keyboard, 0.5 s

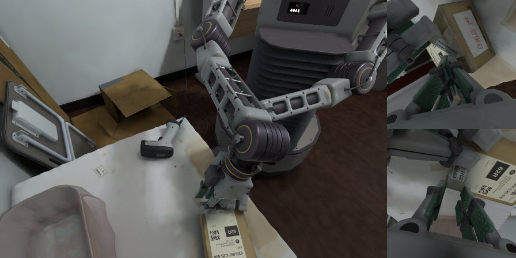R 38 493 222, -35 94 -6, 13 -1 -99, 29. L 117 517 229, -15 57 -80, 14 82 56, 0. Camera 606, 0 72 69, 100 -1 0

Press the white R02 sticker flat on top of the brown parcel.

R> a19 f5 s2 x6 L> a1 f3 s1
